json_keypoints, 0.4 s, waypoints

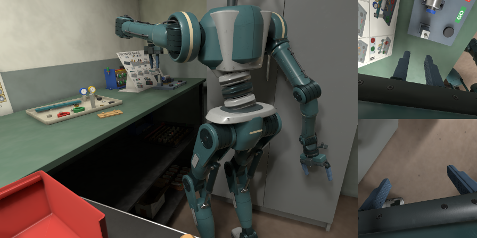R -155 -445 493, -27 -21 -94, -96 -5 29, 110. L 547 173 1056, 0 1 -100, -71 -71 -1, 29. Base. Camera -726 567 1181, 87 -36 -34, -40 -91 -5
{"right": {"points": [-122.4, -419.2, 606.0, -93.1, -441.3, 474.5, -217.3, -448.0, 512.2]}, "left": {"points": [547.2, 171.7, 1176.1, 530.2, 156.1, 1055.9, 564.7, 190.8, 1056.4]}, "base": [0.0, 0.0, 0.000]}

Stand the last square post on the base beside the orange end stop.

{"right": {"points": [-122.7, -418.7, 606.4, -93.4, -440.9, 475.0, -217.6, -447.5, 512.8]}, "left": {"points": [474.0, 298.4, 1179.7, 460.1, 278.5, 1059.7, 486.0, 320.0, 1059.8]}, "base": [-0.1, 0.1, 0.000]}
